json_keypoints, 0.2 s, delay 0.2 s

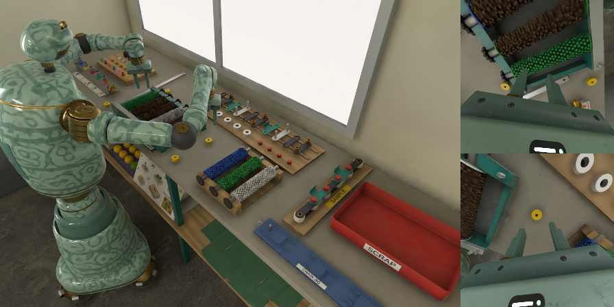R 531 -308 112, -1 1 -100, 70 -71 -1, 48. L 495 140 120, 0 0 -100, -79 61 0, 38. Base. Camera -142 -1180 888, 51 56 -66, 73 -68 -2
{"right": {"points": [532.2, -308.2, 231.6, 507.2, -283.5, 112.0, 554.8, -331.7, 111.3]}, "left": {"points": [494.4, 139.2, 240.1, 471.8, 157.1, 120.2, 517.4, 122.2, 120.1]}, "base": [0.0, 0.0, 0.000]}

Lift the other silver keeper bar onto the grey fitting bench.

{"right": {"points": [532.4, -308.3, 231.4, 507.5, -283.6, 111.8, 555.0, -331.7, 111.1]}, "left": {"points": [418.5, 78.9, 233.4, 389.6, 87.7, 113.7, 444.6, 71.0, 113.0]}, "base": [-0.1, 0.0, 0.000]}
